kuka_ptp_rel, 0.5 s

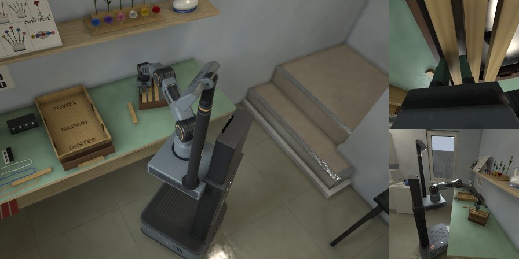R joints 33 66 60 0 54 22, 558 -319 65, 0 1 -100, -82 -57 0, 25. Torso joints 566. Base. Camera -333 920 1534, 24 -59 -77, -87 -48 11

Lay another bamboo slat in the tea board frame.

PTP_REL {A1 -0.22, A2 -0.27, A3 1.01, A4 -0.66, A5 -1.29, A6 0.53}
GRIP(40.0)
